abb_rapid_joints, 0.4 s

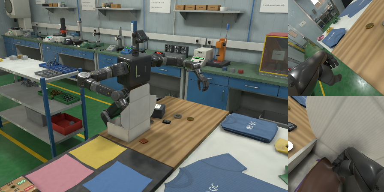R joints 110 96 -119 109 70 -33 19, 441 -471 896, 17 1 -99, 98 7 17, 0, tips 13 37 125, 20 50 125, 5 52 126, -13 47 122, -28 49 109. L joints 64 71 -58 108 72 -56 17, 510 324 943, 8 -4 -100, -94 33 -9, 30, tips 15 -24 125, 21 -69 125, 4 -69 125, -13 -70 122, -28 -72 109. Torso joints 268. Base. Camera 1434 -1524 1659, -61 70 -36, 75 66 1
T_ROB_R: MoveAbsJ [109.7,95.9,-118.7,109.4,70.3,-33.1,18.7], vmax, fine, tool0;
T_ROB_R: g_MoveTo 0.0;
T_ROB_R: Set_thumb [12.5,37.4,125.0];
T_ROB_R: Set_index [20.3,49.7,125.4];
T_ROB_R: Set_middle [4.9,51.7,126.2];
T_ROB_R: Set_ring [-12.9,47.0,122.0];
T_ROB_R: Set_little [-27.8,49.0,109.3];
T_ROB_L: MoveAbsJ [64.0,71.3,-57.7,107.6,71.6,-55.7,16.9], vmax, fine, tool0;
T_ROB_L: g_MoveTo 29.8;
T_ROB_L: Set_thumb [14.8,-24.3,124.6];
T_ROB_L: Set_index [21.0,-69.1,125.5];
T_ROB_L: Set_middle [4.0,-69.2,125.0];
T_ROB_L: Set_ring [-12.5,-69.6,121.6];
T_ROB_L: Set_little [-27.8,-71.8,109.2];
Set_torso [267.6];
Set_base [0.0,0.0,0.0];

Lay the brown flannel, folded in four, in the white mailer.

T_ROB_R: MoveAbsJ [107.8,94.1,-120.0,108.0,69.4,-32.3,20.2], vmax, fine, tool0;
T_ROB_R: g_MoveTo 0.1;
T_ROB_R: Set_thumb [18.3,69.3,110.5];
T_ROB_R: Set_index [19.3,32.3,117.3];
T_ROB_R: Set_middle [5.0,42.0,121.1];
T_ROB_R: Set_ring [-12.9,46.9,122.0];
T_ROB_R: Set_little [-27.5,49.3,109.3];
T_ROB_L: g_MoveTo 29.5;
T_ROB_L: Set_thumb [15.0,-24.8,124.5];
T_ROB_L: Set_index [21.0,-68.3,125.4];
T_ROB_L: Set_middle [4.0,-68.8,125.0];
T_ROB_L: Set_ring [-12.5,-69.1,121.6];
T_ROB_L: Set_little [-27.8,-71.5,109.2];
